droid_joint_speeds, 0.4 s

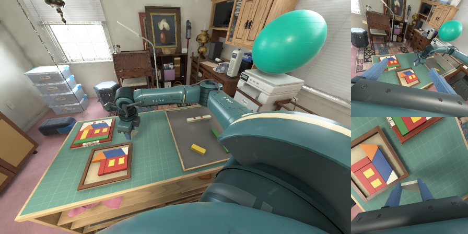R joints 79 41 -83 101 -109 82 16, 515 -164 953, 25 4 -97, 67 -73 14, 42. L joints 50 40 -1 111 -83 86 -10, 466 191 1246, 42 -85 -33, -88 -46 8, 110. Torso joints 416. Base. Head -43 39. Camera 92 -59 1356, 57 -53 -63, -68 -73 0

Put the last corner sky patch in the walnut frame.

[0.09, -0.91, -0.02, -1.00, 0.31, 0.25, -0.49, 0.71, 0.00, 0.00, 0.00, 0.00, 0.00, 0.00, 0.00, 0.00, 0.000, 0.000, 0.000, 0.000, 0.00, 0.00]
